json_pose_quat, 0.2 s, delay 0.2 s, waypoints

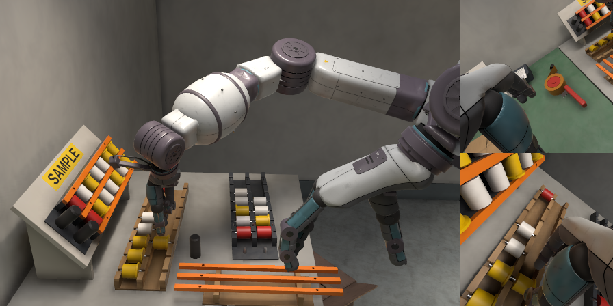R 860 -44 79, -2 21 -98, 2 -98 -21, 20, tips 21 30 153, 22 87 155, 9 54 93. L 521 399 334, 0 0 -100, -100 0 0, 119, tips 22 14 152, 30 -130 154, 6 -130 154. Base. Camera 654 929 726, 4 -91 -42, -100 -4 0
{"right": {"position": [0.860, -0.044, 0.079], "rotation": [0.104, -0.994, -0.012, 0.008], "gripper": 0.020, "thumb": [0.021, 0.030, 0.153], "index": [0.022, 0.087, 0.155], "middle": [0.009, 0.054, 0.093]}, "left": {"position": [0.521, 0.399, 0.334], "rotation": [0.001, 0.707, -0.707, -0.001], "gripper": 0.119, "thumb": [0.022, 0.014, 0.152], "index": [0.030, -0.130, 0.154], "middle": [0.006, -0.130, 0.154]}, "base": [0.000, 0.000, 0.000]}

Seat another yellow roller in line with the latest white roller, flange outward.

{"right": {"position": [0.863, -0.042, 0.076], "rotation": [0.106, -0.994, -0.012, 0.003], "middle": [0.008, 0.054, 0.092]}, "left": {"position": [0.520, 0.397, 0.334], "rotation": [0.000, 0.707, -0.707, 0.000]}}
